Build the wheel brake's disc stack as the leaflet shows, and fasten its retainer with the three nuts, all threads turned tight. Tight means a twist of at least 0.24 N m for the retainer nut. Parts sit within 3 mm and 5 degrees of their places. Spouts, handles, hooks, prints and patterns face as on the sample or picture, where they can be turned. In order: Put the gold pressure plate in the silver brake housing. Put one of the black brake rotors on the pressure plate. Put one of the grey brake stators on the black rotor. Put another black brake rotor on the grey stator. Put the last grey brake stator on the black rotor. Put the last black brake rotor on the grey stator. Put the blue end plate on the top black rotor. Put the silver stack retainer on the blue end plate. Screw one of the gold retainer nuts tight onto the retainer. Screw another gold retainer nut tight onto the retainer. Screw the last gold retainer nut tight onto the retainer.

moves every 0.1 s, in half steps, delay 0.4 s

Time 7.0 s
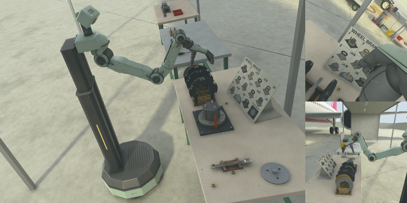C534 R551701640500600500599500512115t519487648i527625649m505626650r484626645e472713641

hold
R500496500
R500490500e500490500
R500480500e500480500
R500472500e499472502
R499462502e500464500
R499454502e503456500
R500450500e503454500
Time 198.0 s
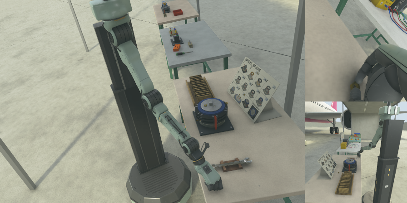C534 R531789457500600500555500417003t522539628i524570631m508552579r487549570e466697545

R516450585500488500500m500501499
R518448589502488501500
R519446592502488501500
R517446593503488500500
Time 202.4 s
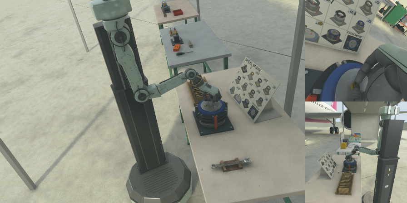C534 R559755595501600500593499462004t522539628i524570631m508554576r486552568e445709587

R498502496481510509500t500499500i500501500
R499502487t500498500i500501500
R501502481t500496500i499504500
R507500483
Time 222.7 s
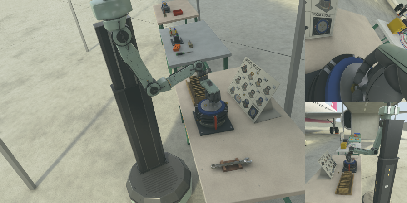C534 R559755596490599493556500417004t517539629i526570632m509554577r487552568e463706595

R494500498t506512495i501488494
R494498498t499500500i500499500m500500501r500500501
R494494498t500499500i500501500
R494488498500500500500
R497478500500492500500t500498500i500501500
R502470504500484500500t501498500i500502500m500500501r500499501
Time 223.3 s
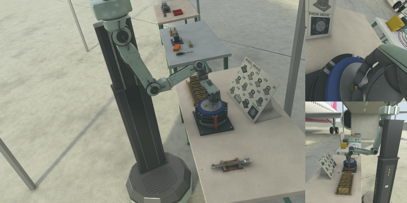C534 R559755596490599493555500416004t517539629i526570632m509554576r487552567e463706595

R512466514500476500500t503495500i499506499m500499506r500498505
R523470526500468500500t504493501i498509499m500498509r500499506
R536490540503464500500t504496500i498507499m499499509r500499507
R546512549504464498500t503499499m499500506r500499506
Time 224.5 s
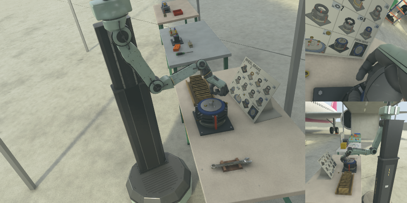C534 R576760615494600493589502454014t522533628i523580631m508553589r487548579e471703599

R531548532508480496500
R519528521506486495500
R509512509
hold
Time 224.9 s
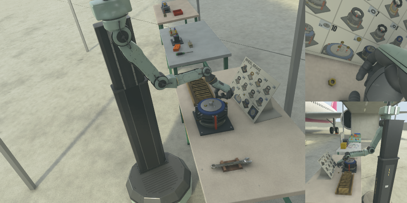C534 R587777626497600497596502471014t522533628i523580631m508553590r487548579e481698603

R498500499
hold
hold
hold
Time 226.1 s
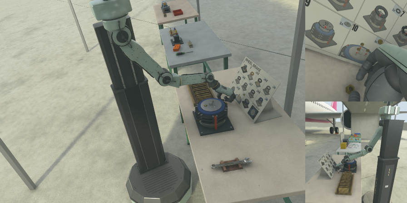C534 R591787630500600500598500479014t522533628i523580631m508553590r487548579e487695604

hold
hold
hold
Rt500501500i500498500
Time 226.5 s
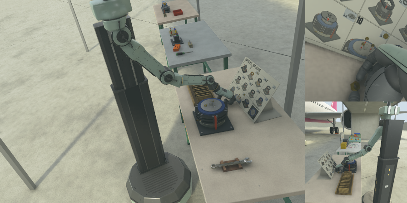C534 R591791630500600500598500479014t522533628i523580631m508553590r487548579e489694605

Rt500505500i500495500
hold
Ri500495500
Ri500495500
Rt500501500
Rt500502500i501496500
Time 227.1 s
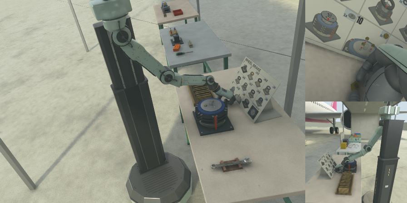C534 R590791630500600500598500479009t522536628i524576630m508553590r487548579e488694605

Rt500499500i500499500
Rt501502499i501497499m500500498r500500498
Rt501505497i501495497m500499496r500500496
Rt501506497
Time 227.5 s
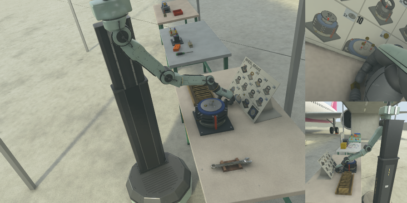C534 R590791630500600500598500479005t522538629i524572630m508553590r487548579e488694605

Rt501507497i501493497m500500496r500500496
Rm500500496r500500497
R500498500t500506498m500500496r500500497
R500494500m500500496r500501497
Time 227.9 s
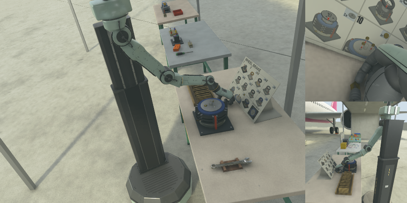C534 R590791630500600500598500479003t523539628i525570630m508552586r487548576e488694605

R500486500m500500496r500501497
R498476499
R497456493500496500500m500500496r500501497
R494440488500492500500
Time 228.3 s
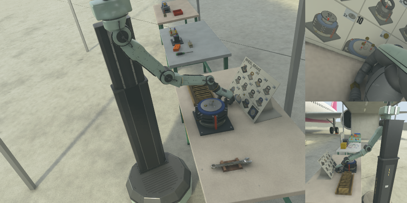C534 R590791630500600500598500479003t522539628i524570630m508552582r487549572e488694605

R489428485500490500500
R487422481500488500500m500502499r500502499
R487418476500486500500
R483412468499482502500
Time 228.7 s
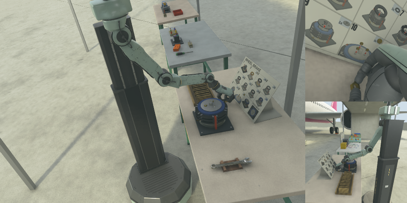C534 R590781628500600500598500481003t522539628i524570630m508552577r487550569e482698602

R479408461499480502500
R473410454500478500500
R468416445500476500500
R462426436500474503500
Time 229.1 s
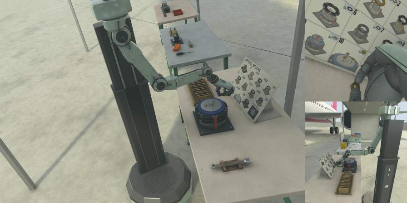C534 R586763623500600500600500492004t522539628i524570630m508554576r487552568e473703597

R458440428500472503500
R455458422499468502500
R452478415499464502500
R452500415500464503500
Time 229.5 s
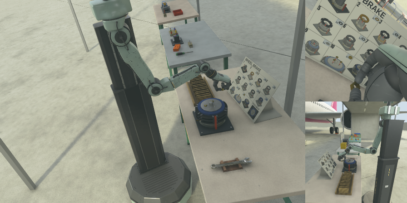C534 R579745612501600500599499510004t522539628i524570630m508554576r487552568e466705591

R453520421500464503500
R458538428499466502500
R467546443499470502500
R478538462499478502500
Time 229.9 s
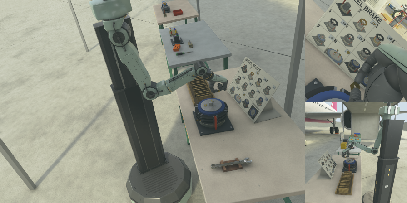C534 R569739594501600500593499536004t522539628i524570630m508554576r487552568e460707584

R488522479500488500500
R496510492
R500504497499500502500
R500500500
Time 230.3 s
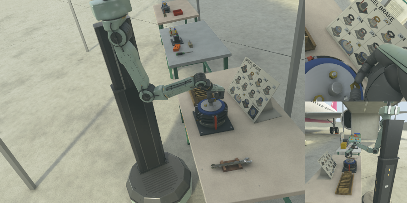C534 R561747582500600500583500556004t522539628i524570630m508554576r487552568e457708581

hold
R500500500
R501504498
R503510500
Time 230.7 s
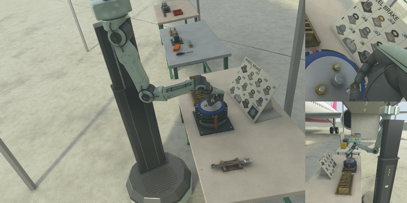C534 R560749581500600500582500557004t522539628i524570630m508554576r487552568e457708581

R503514500
R503514500
R503512500
R500510500501500498500
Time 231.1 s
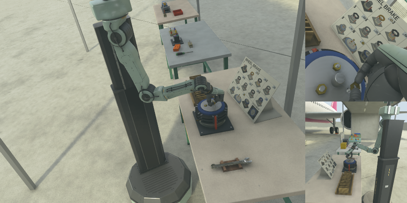C534 R561750580500600500582500557004t522539628i524570630m508554576r487552568e457708581

R500508500
R500508500
R500508500
R500510500
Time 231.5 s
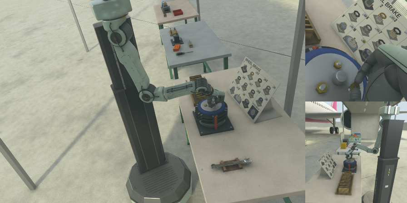C534 R561753581500600500582500557004t522539628i524570630m508554576r487552568e457708581

R500508500
hold
R500502500t502506498
hold
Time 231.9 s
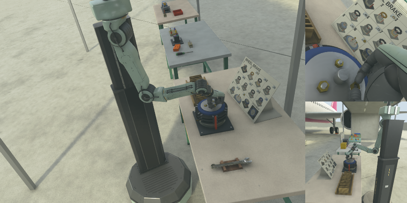C534 R561755580500600500582499557004t522539628i524570630m508554576r487552568e457708581

hold
Rt501504499i501496498
R497500500t500501500i500499500
R497500500499502502500t499500500i500501500
R497502500499504502500t500499500
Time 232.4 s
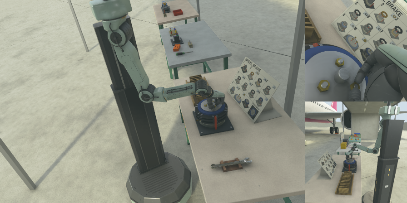C534 R561755580501600500582499557004t523539628i525570630m508554576r487552568e457708581

R503504495t500498500i500501500
R511504491i500501500
R517502493t500496500i500503500
R517500500
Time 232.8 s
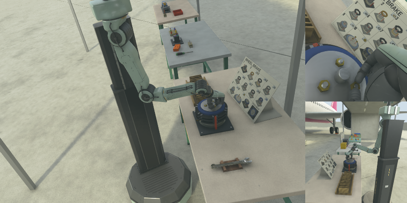C534 R561755580500600500583500556006t522538628i524571630m508554576r487552568e456708581

R498498520t500497500
R476498537
R463500525t502500499
R466500496t502501499
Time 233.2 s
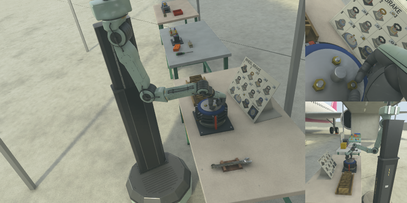C534 R564756579500600500583500556011t522534628i524574630m508554576r487552568e459707580

R493500465t500502500i499502500m500499504r500498504
R522500455t500503500m500498508r500497507
R537502475m500498508r500497507
R534502504t500502500i500497499m500500506
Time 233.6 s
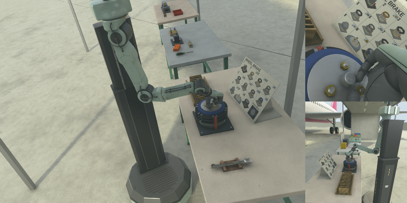C534 R558755583500600500583500556013t523533628i524574630m508554576r487552568e453708582

R506500533m500500504r500500503
R476498544m500500504r500500503
R460498526r500500503
R467500499t504503499
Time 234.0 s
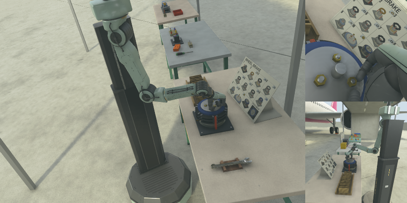C534 R564756578500600500583500556010t523535628i523577631m508552584r487549575e459707580

R496502468t501501500
R524502456m500500501r500500501
R537500475
R533500506
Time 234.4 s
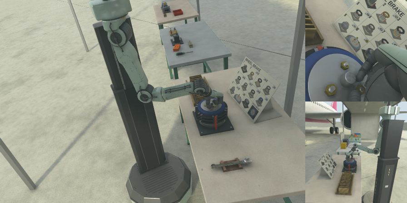C534 R558755582500600500583500556009t522536628i523576630m508552588r487549578e453708582

R506498533
R476498544
R460500526
R465500497
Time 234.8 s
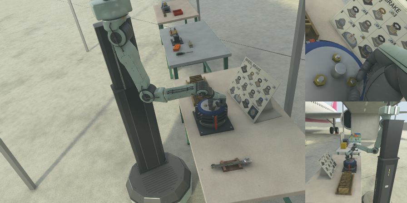C534 R564756578500600500583500556009t523536629i524577631m508552589r487549579e459707580

R494500467
R523502457
R538502473
R534502504
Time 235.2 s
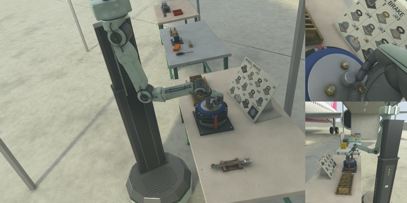C534 R558755582500600500583500556009t522536629i524576630m508552589r487549579e453708582

R506498533
R475498546
R460498526
R465500497t504503499
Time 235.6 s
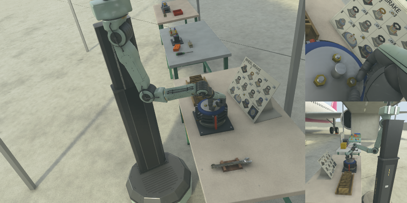C534 R564756578500600500583500556009t522536629i524577631m508552589r487549579e459707580

R497502466
R524502456t500501500
R538500473
R533500506t499499500i500497499
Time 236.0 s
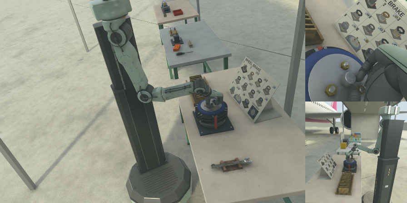C534 R557755582500600500583500556009t522536629i524576630m508552589r487549579e453708582

R505498535
R476498544
R461500524t503502499
R466500496
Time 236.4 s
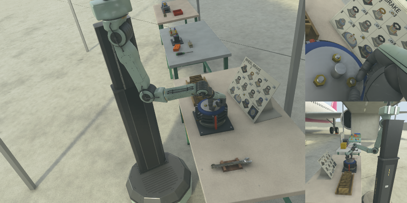C534 R564756578500600500583500556008t523537629i523577630m508552589r487549579e459707580

R494502467
R520502458
R522500479
R508500513
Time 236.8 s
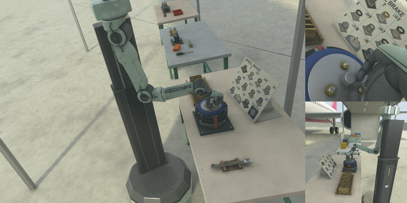C534 R558755582500600500583500556009t522536629i523576630m508552589r487549579e453708582

R498498520
R498498510
hold
hold
